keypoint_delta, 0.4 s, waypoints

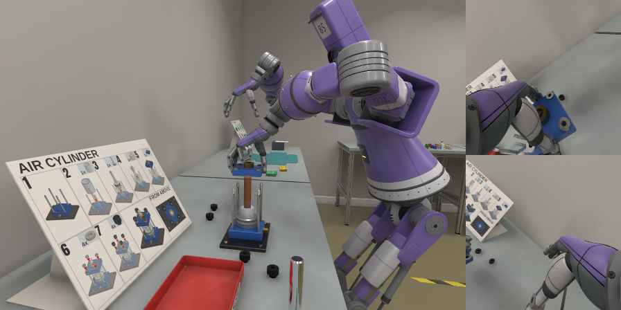R 35 11 1105, 0 100 0, -100 0 2, 96, tips 15 -12 123, 21 106 124, 4 106 125, -13 107 122. L 52 183 875, 0 100 0, 98 0 -20, 84, tips 15 2 125, 24 -98 126, 6 -97 125, -10 -42 56. Base. Camera 350, 0 16 99, 100 0 0

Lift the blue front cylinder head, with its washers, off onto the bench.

R500501500501499500500499500 L504588539486501504515501498t502464498i499518502m500516499r500500500 B500500500
